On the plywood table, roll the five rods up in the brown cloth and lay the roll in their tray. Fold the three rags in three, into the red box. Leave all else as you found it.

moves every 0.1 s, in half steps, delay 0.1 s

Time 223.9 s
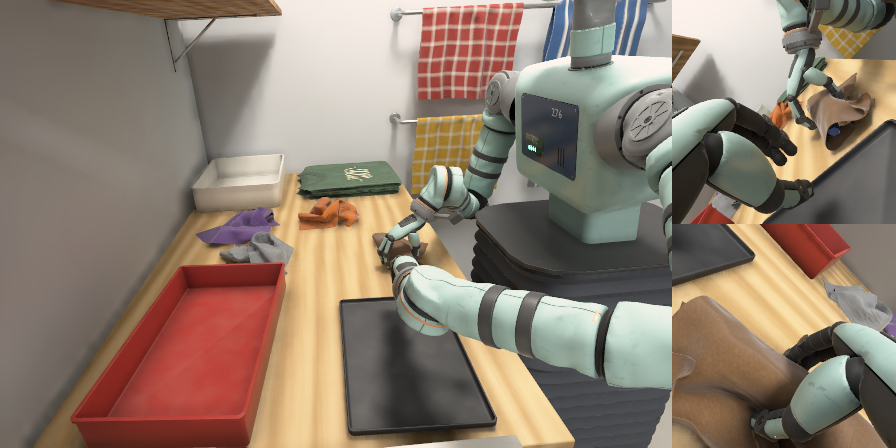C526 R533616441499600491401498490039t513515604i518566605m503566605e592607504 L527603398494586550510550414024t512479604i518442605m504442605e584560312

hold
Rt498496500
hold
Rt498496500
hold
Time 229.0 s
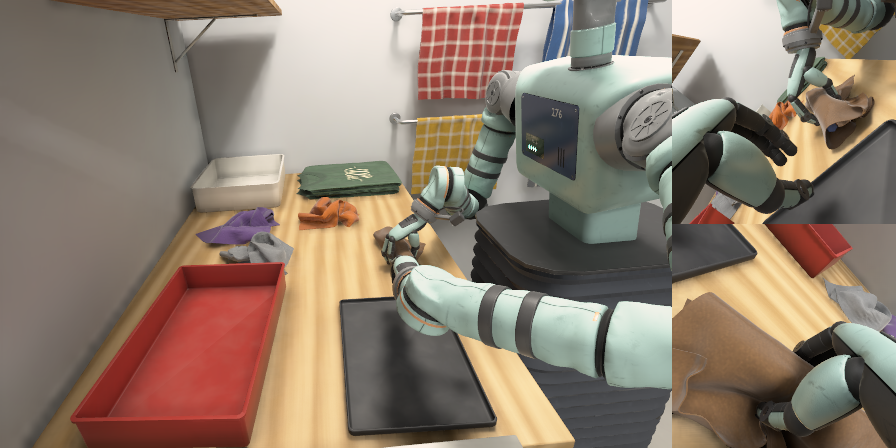C526 R534616441499600493401498490018t513523604i517553605m503554605e591607504 L527603398494586550510550414024t512479604i518442605m504442605e584560312

hold
hold
hold
hold
hold
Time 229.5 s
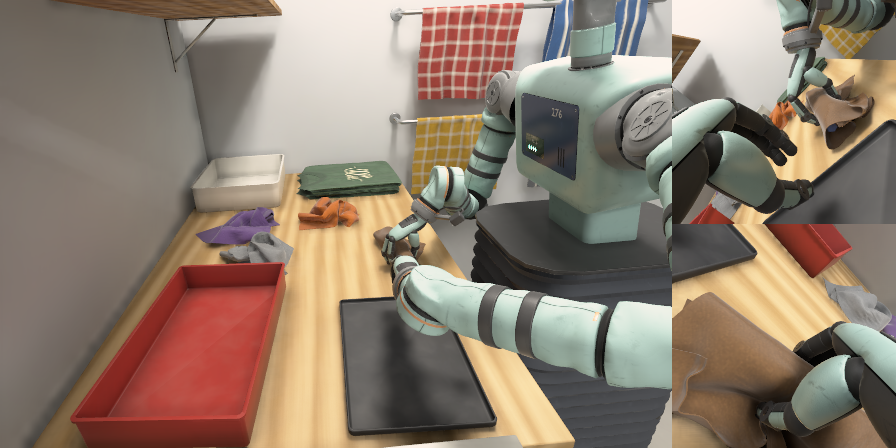C526 R534616441499600493401498490018t513523604i517553605m503554605e591607504 L527603398494586550510550414024t512479604i518442605m504442605e584560312

hold
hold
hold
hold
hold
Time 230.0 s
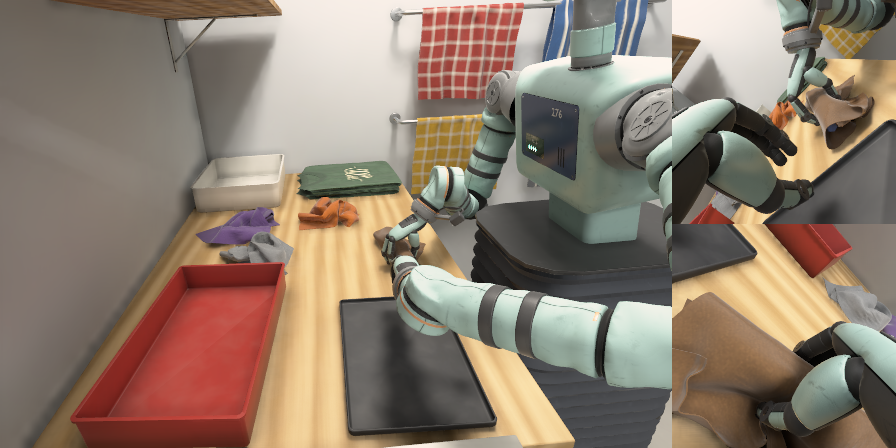C526 R534616441499600493401498490018t513523604i517553605m503554605e591607504 L527603398494586550510550414024t512479604i518442605m504442605e584560312

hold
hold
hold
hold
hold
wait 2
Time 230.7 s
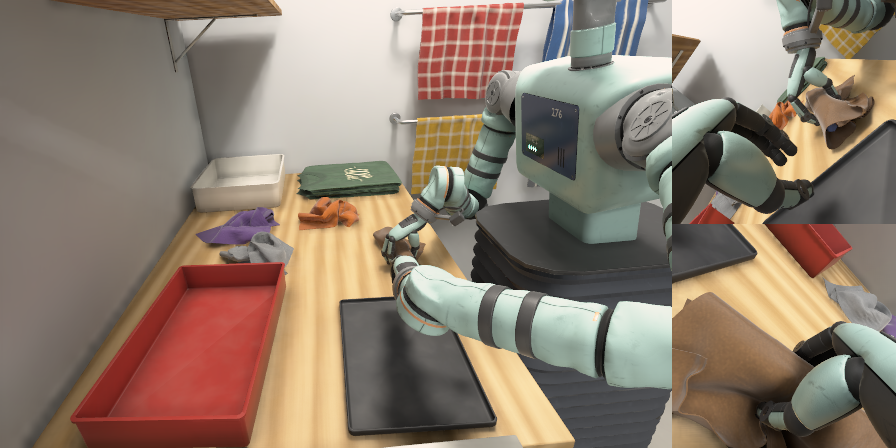C526 R534616441499600493401498490018t513523604i517553605m503554605e591607504 L527603398494586550510550414024t512479604i518442605m504442605e584560312

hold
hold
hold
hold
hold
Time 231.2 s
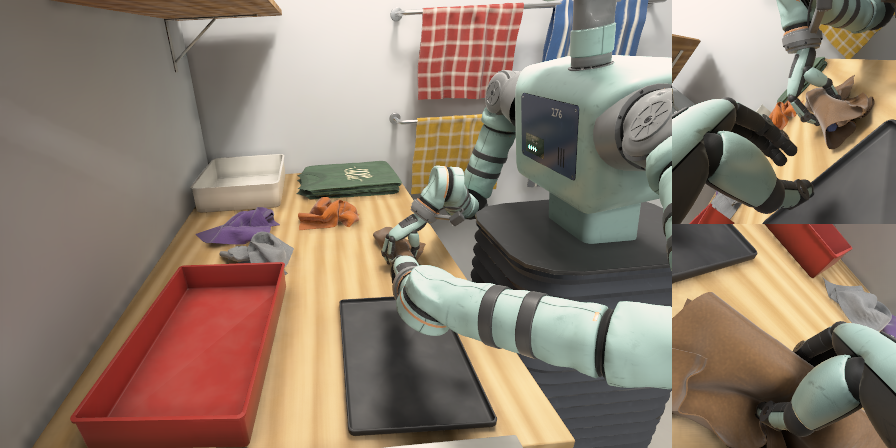C526 R534616441499600493401498490018t513523604i517553605m503554605e591607504 L527603398494586550510550414024t512479604i518442605m504442605e584560312

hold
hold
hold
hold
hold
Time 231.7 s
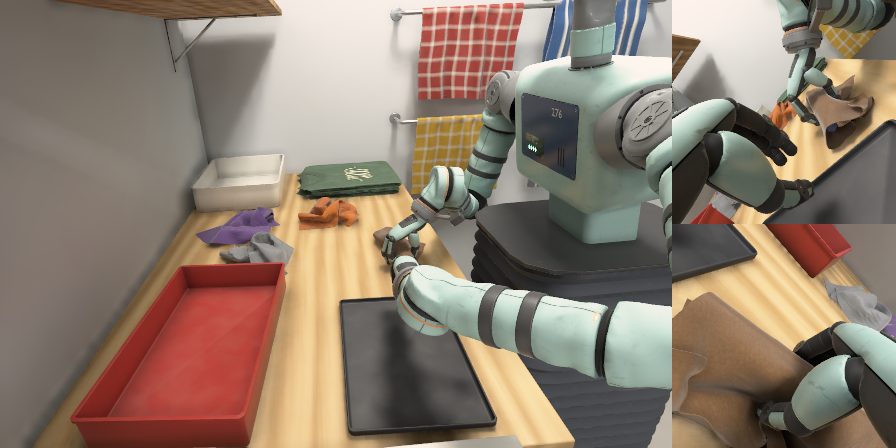C526 R534616441499600493401498490018t513523604i517553605m503554605e591607504 L527603398494586550510550414024t512479604i518442605m504442605e584560312

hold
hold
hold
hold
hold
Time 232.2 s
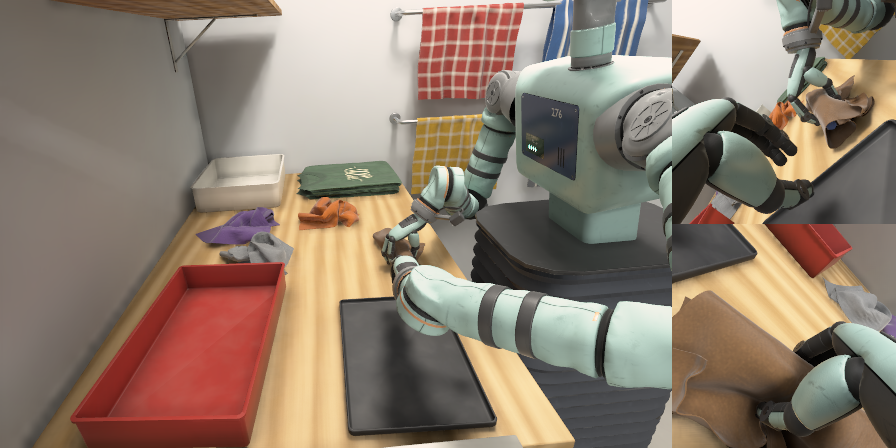C526 R534616441499600493401498490018t513523604i517553605m503554605e591607504 L527603398494586550510550414024t512479604i518442605m504442605e584560312

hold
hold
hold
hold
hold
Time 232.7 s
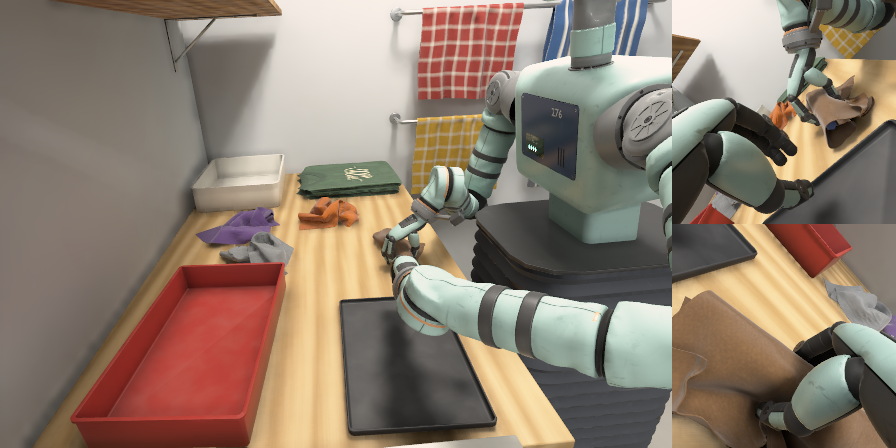C526 R534616441499600493401498490018t513523604i517553605m503554605e591607504 L527603398494586550510550414024t512479604i518442605m504442605e584560312

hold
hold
R502496501e493498507
R503490502497500501500e487496508
R502482504494500501500e491498506
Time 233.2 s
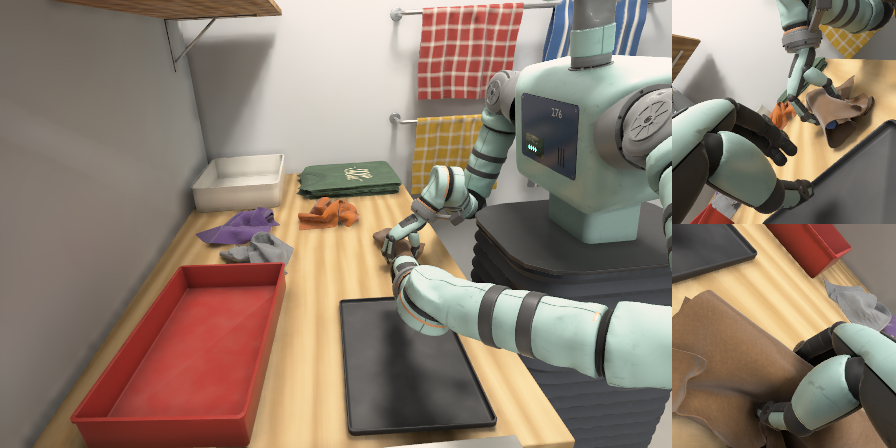C526 R534616441499600492401498490018t513523604i517553605m503553605e591607504 L527603398494586550510550414024t512479604i518442605m504442605e584560312

R501474503493500503500e496498499
R499474502493500503500
R496474502494500505500
R492476502494500508500
R490476500495500511500
